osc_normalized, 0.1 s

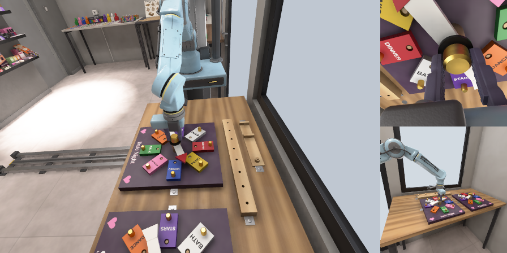R 710 -42 65, 0 0 -100, -6 -100 0, 29. Base. Camera 1169 35 471, -78 -6 -62, 1 99 -10

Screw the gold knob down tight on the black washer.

[0.018, -0.009, 0.000, 0.000, 0.000, -0.351, 0.50, 0.000, 0.000, 0.000]
